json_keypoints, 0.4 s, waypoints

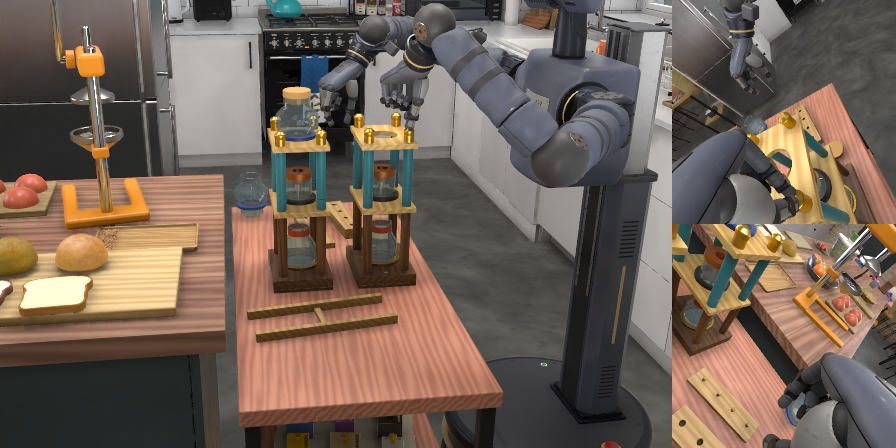R 537 -141 265, 0 0 -100, 94 34 0, 16, tips 15 25 124, 16 69 125, 6 43 74, -10 40 66, -22 39 60. L 464 202 339, 1 0 -100, -19 98 -1, 0, tips 15 -39 125, 17 -51 126, 6 -44 74, -10 -40 66, -21 -39 59. Base. Camera 865 1621 699, -17 -92 -36, -98 18 0
{"right": {"points": [536.8, -140.9, 384.7, 520.3, -147.3, 264.7, 554.1, -134.9, 264.8], "thumb": [15.2, 25.0, 124.4], "index": [15.6, 68.7, 125.0], "middle": [6.2, 43.3, 74.2], "ring": [-10.0, 40.1, 66.1], "little": [-21.6, 39.4, 59.6]}, "left": {"points": [462.2, 203.0, 458.8, 461.7, 212.3, 338.7, 465.6, 192.6, 338.9], "thumb": [14.7, -39.5, 124.6], "index": [16.6, -51.4, 125.6], "middle": [6.1, -43.8, 74.0], "ring": [-9.7, -40.3, 66.1], "little": [-21.1, -38.7, 59.4]}, "base": [0.0, 0.0, 0.000]}

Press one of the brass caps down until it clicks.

{"right": {"points": [539.2, -139.8, 383.4, 522.3, -146.3, 263.4, 556.3, -133.9, 263.4], "thumb": [15.3, 24.6, 124.3], "index": [15.5, 67.6, 125.0], "middle": [6.1, 43.4, 74.5], "ring": [-10.2, 40.6, 65.5], "little": [-21.4, 39.4, 59.7]}, "left": {"points": [467.7, 204.7, 437.0, 465.9, 214.8, 317.0, 469.7, 195.2, 317.0], "thumb": [15.8, -47.6, 121.5], "index": [17.8, -43.1, 122.2], "middle": [6.1, -43.9, 69.9], "ring": [-9.7, -41.2, 61.9], "little": [-21.3, -39.8, 55.6]}}
